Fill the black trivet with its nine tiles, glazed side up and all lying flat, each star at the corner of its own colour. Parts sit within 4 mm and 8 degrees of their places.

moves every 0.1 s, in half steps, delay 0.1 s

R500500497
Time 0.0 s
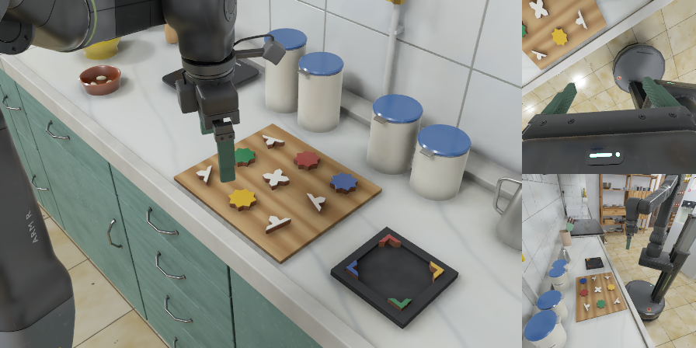C539 R479625412500600500529500404110e441528337

B501501504
B502503513
B504507527
B505511540
B507514552
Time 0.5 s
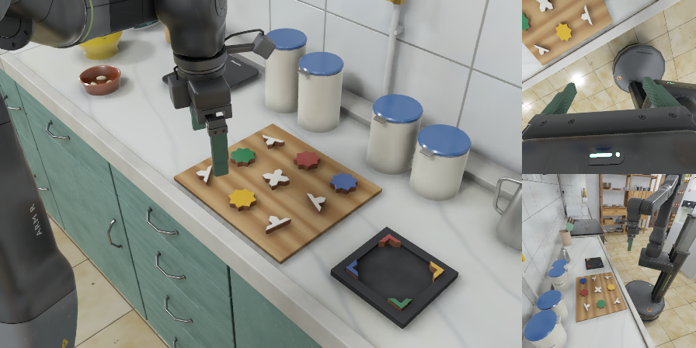C539 R475625417500600500534500406110e441528339

B508516561
B509517569
B509519574
B510520576
B510520576
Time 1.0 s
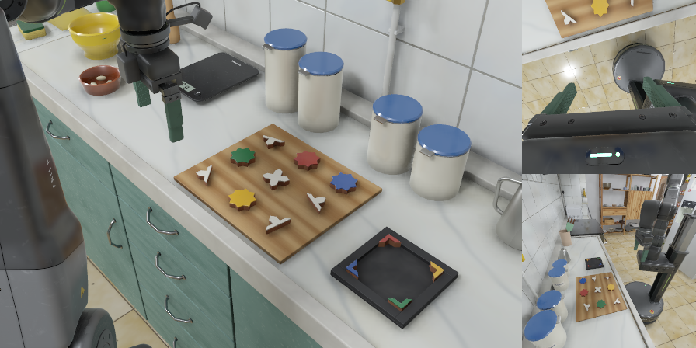C539 R452625437500600500556500417110e438528353

B509519574
R501498497 B508517568
B508515560
B507513551
B506510540
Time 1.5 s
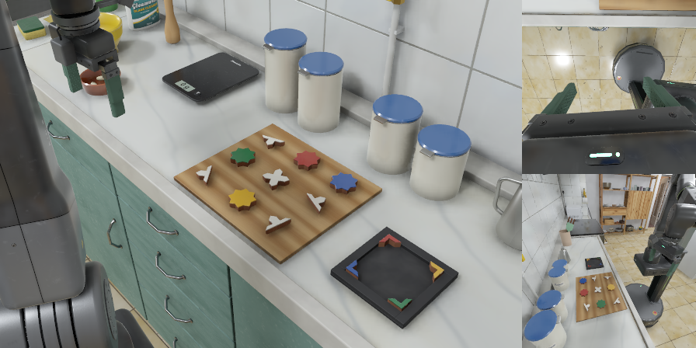C539 R425625451500600500575500434110e432528366

B504507527
B502504513
hold
hold
R527502503500502500500 B500500500
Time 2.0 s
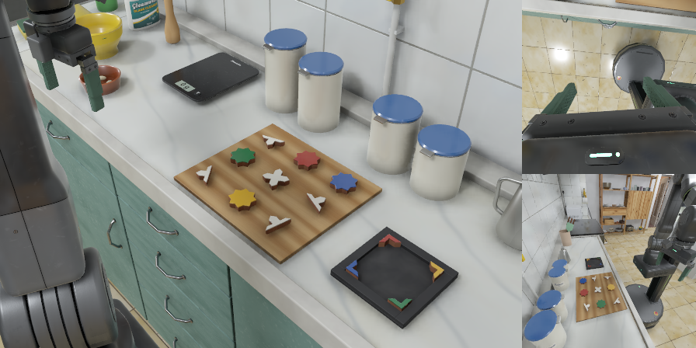C539 R417625454500600500579500439110e429528371

R555504510500504500500
R582506515500506500500
R601508517500508500500
R611508520500510500500
R611508520502510500500
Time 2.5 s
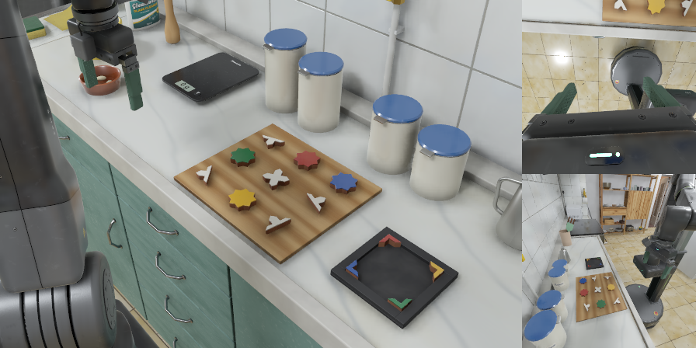C539 R435627458500600499576500435110e432529373

R611508520502508500500
R611508520500508498500
R611508520500510498500
R611510520500510498500
R611508520502508500500
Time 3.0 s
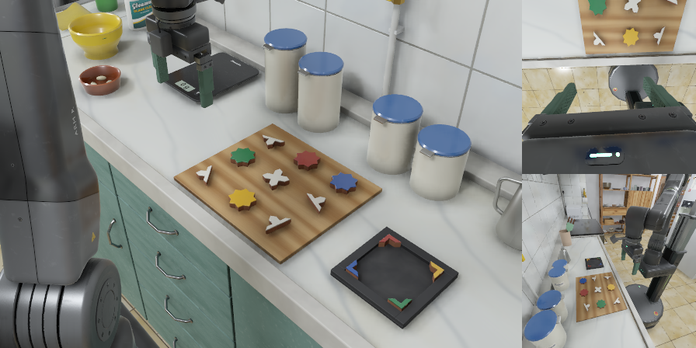C539 R465629463500600500570500429110e438531383

R607508518502508500500
R588506514500508498500
R563504509500506498500
R531500505
R510498499
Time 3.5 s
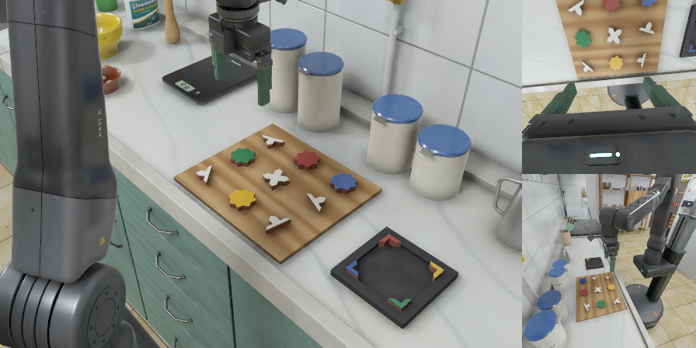C539 R488631468499600500565500424110e447535393

hold
hold
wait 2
R498498496
hold
R498498496
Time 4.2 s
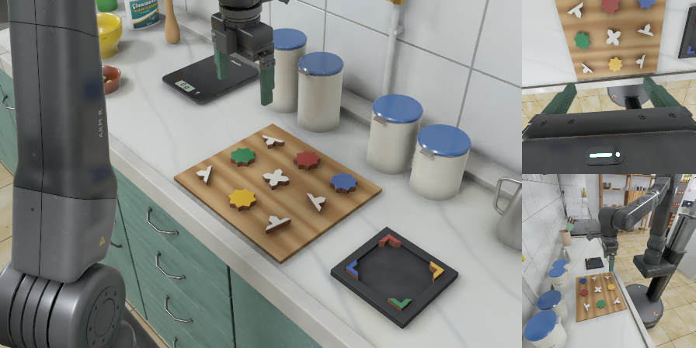C539 R488631468500600500565500424110e448535393

hold
hold
hold
R503516512500512500460
R509536525500526500460
R515558541500540500460
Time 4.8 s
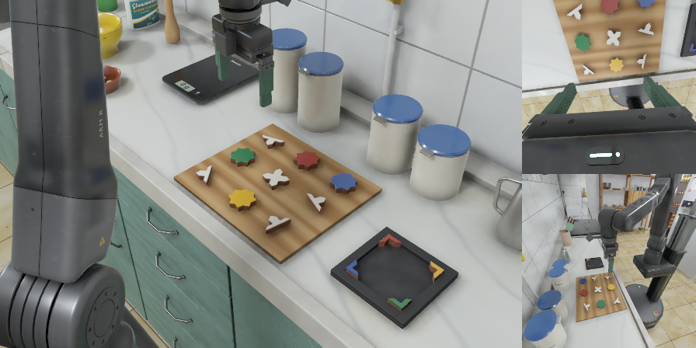C539 R489635470500600500558500419110e449537397

R518568550500548500500
R518574556500552500500
R518576556502554500460
R518576554502554500472
R516574555502552500500
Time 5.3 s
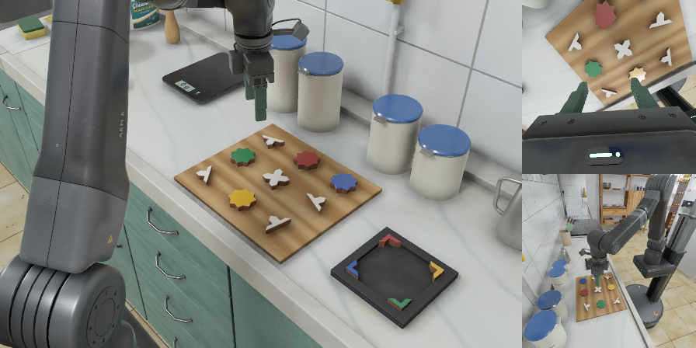C539 R493653484500600500519500402070e454546412

R516574557502552498500
R518576554500554498500
R518576554500554500500
R518572552502550500500
R515558543502542500500
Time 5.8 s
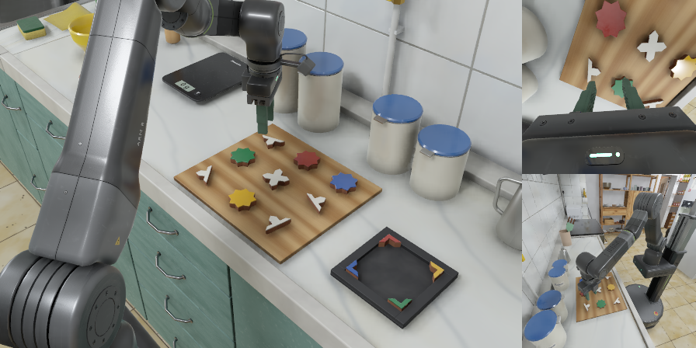C539 R498673499500600499470499404042e459563430

R510540531502530500500
R506520515502516500500
hold
hold
hold
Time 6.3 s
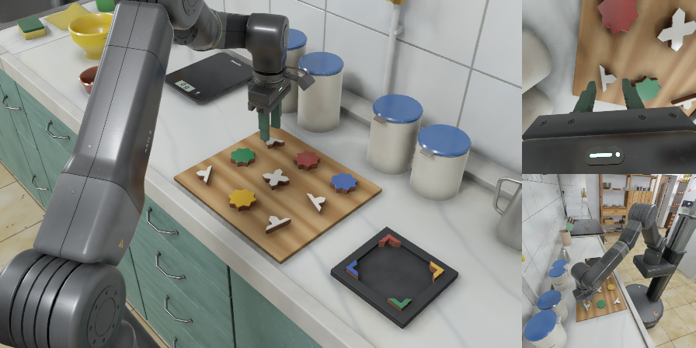C539 R500681505500600500453500412042e462572437

R500516496
R500532496
R500532498
R500520498
R500510498
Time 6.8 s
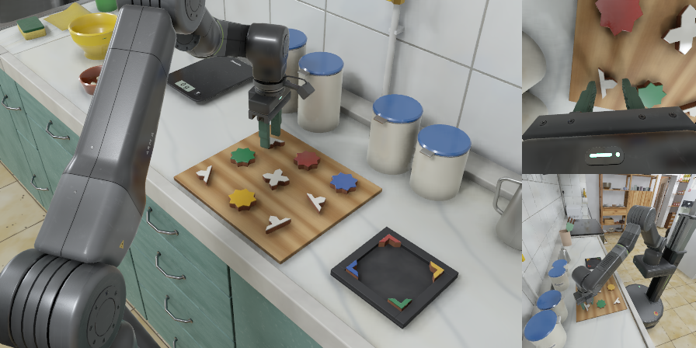C539 R500687505500600500453500412042e462575439

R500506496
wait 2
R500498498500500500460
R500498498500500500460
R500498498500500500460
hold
